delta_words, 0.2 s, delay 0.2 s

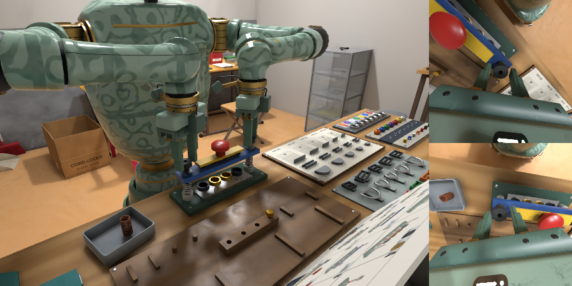R -70 285 519, -1 100 0, 52 0 85, 39. L 86 287 636, 0 100 -1, 38 0 93, 39. Base. Camera 1199, -1 43 90, 100 2 0

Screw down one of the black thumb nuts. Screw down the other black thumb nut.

R right 0 ccw 52 L up 1 ccw 52 B500500500
